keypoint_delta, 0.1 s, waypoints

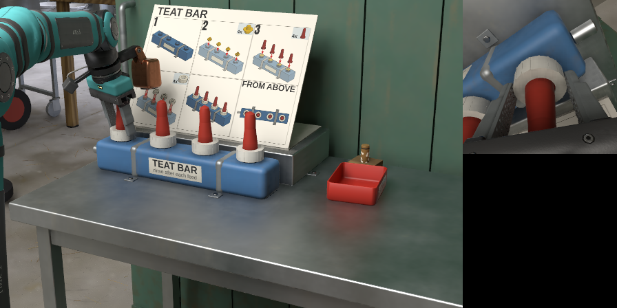R -247 483 1600, 18 97 16, -67 0 74, 55. Camera 583, 0 32 95, 100 1 0

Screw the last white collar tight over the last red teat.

R493500528452499444577499457
